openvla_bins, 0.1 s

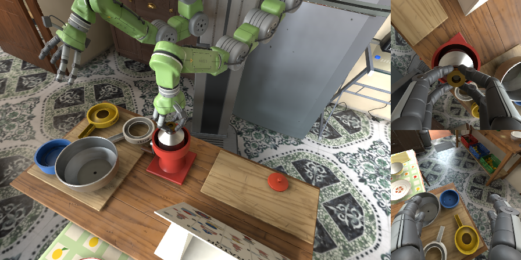R -452 -201 726, -57 79 21, -66 -60 46, 126, tips 18 -74 147, 18 74 147, -18 74 147, -18 -74 147. L -83 -14 756, -5 65 76, -87 34 -35, 7, tips 20 11 144, 18 -12 145, -18 -12 145, -18 13 145. Base. Camera 807, 5 -65 -76

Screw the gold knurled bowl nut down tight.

128 128 128 128 128 128 255 128 128 128 128 128 128 128 128 128 128 128 128 128 128 128 129 127 127 0 128 132 130 128 122 130 128 122 130 128 134 130 128 128 128
